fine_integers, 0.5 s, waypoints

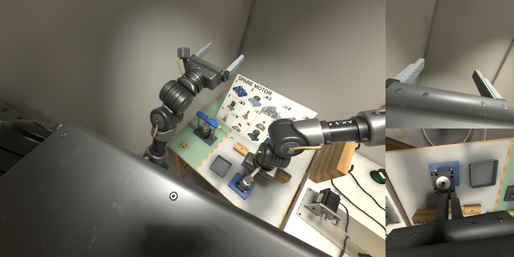R 373 -118 145, 0 0 -100, 14 99 0, 8. L 544 138 522, 93 -30 20, -32 -95 7, 110. Base. Camera 112 31 773, 48 24 -85, 44 -90 0
37339,-11818,14519,2138,31303,38,772,54395,13799,52180,18029,-2107,21918,11000,0,0,0

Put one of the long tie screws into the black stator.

37340,-11813,13138,2171,31291,55,25,54369,13818,52156,18029,-2109,21920,11000,17,-1,12
